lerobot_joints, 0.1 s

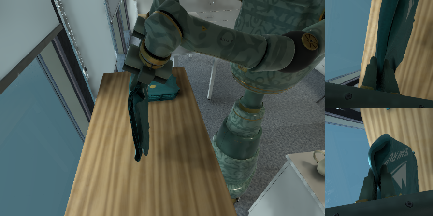R joints 102 -1 -101 55 115 -119 28, 588 -72 1312, 33 -42 -85, -84 29 -46, 8. L joints 83 15 -53 45 102 -96 -61, 667 130 1313, 33 -40 -85, -84 30 -46, 8. Torso joints 560. Base. Camera 745 554 1617, -25 -69 -68, -93 38 -4
{"right_j1.pos": 101.5, "right_j2.pos": -1.4, "right_j3.pos": -100.6, "right_j4.pos": 55.0, "right_j5.pos": 114.8, "right_j6.pos": -119.2, "right_j7.pos": 27.6, "right_grip.pos": 7, "left_j1.pos": 82.8, "left_j2.pos": 14.8, "left_j3.pos": -52.8, "left_j4.pos": 45.3, "left_j5.pos": 102.1, "left_j6.pos": -96.3, "left_j7.pos": -60.5, "left_grip.pos": 8, "t1.pos": 560.3, "forward.pos": 0.0, "left.pos": 0.0, "turn_left.pos": 0.0}

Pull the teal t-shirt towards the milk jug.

{"right_j1.pos": 101.3, "right_j2.pos": -1.8, "right_j3.pos": -100.6, "right_j4.pos": 54.1, "right_j5.pos": 114.6, "right_j6.pos": -119.1, "right_j7.pos": 27.2, "right_grip.pos": 6, "left_j1.pos": 82.9, "left_j2.pos": 14.6, "left_j3.pos": -52.7, "left_j4.pos": 44.5, "left_j5.pos": 102.0, "left_j6.pos": -96.0, "left_j7.pos": -61.2, "left_grip.pos": 4, "t1.pos": 560.4, "forward.pos": 6.5, "left.pos": 1.7, "turn_left.pos": 0.2}
